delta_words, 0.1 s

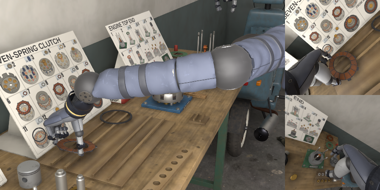R 373 239 1625, 0 100 0, -70 0 71, 54, tips 15 12 125, 24 81 126, 6 82 125, -10 40 66, -22 39 59. L -201 483 836, -2 100 0, 82 1 -57, 55, tips 15 0 125, 15 -95 126, 6 -44 64, -10 -41 57, -21 -41 52. Base. Camera 532, 0 37 93, 100 0 0

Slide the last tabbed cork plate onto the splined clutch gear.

R right 1t500500500i500500500m500500500r500500499l500500500 L right 24 up 22 away 31 ccw 1 tipright 1 close 15t502477500i501522501m500499499r500500500l500499499 B500500500
